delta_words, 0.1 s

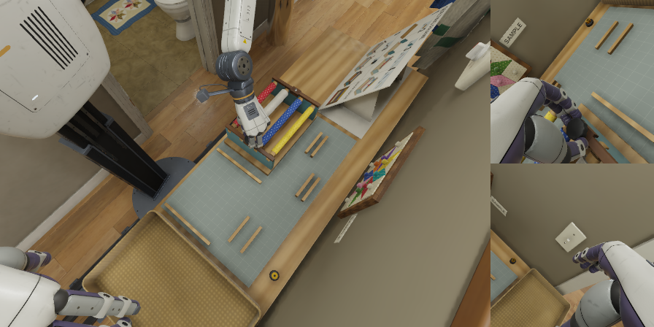R -178 283 -26, 0 100 0, 90 0 -44, 96, tips 15 -12 123, 21 106 124, 4 106 125, -13 107 122, -28 104 102. L 2 666 347, 0 100 0, -49 -1 87, 23, tips 16 -29 124, 23 -67 125, 6 -66 125, -10 -42 56, -22 -42 51. Base. Camera 802, -2 93 37, 100 2 0

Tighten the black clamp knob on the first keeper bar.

R right 0t500500500 L right 0 cw 4 close 16t500489497i499505499m500506498r499500501l500500500 B500500500
